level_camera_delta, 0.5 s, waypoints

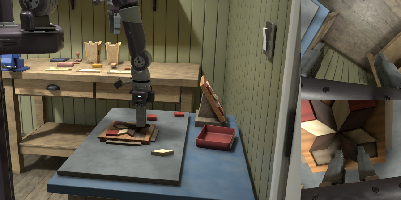R -27 425 1230, 0 100 0, 16 0 99, 26. L -166 145 1721, 0 100 0, -32 -1 95, 94. Base. Camera 488, 0 27 96, 100 -1 0

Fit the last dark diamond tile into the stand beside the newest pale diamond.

R500512499500500500496 L500500500 B500500500
